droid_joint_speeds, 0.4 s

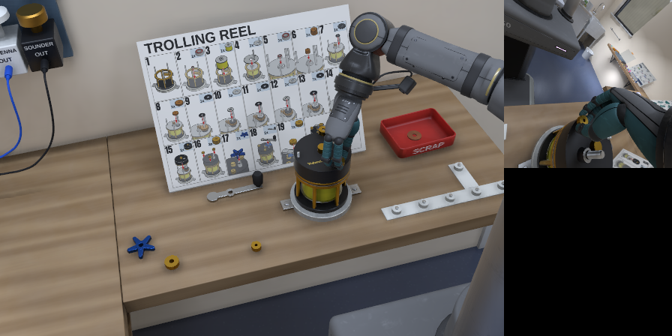R joints 47 84 93 85 -47 94 -89, 447 74 962, -1 0 -100, -64 77 1, 11, tips 13 27 104, 20 51 105, 5 50 105. Torso joints 578. Base. Camera -220 350 1658, 70 -13 -70, -23 -97 -6

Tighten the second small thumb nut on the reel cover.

[0.70, -0.17, -0.02, 0.85, -0.17, -1.17, 1.49, 1.00, 0.000, 0.000, 0.000, 0.000, 0.000, 0.000, 0.000, 0.000, 0.000, 0.001, 0.000, 0.000, 0.000]
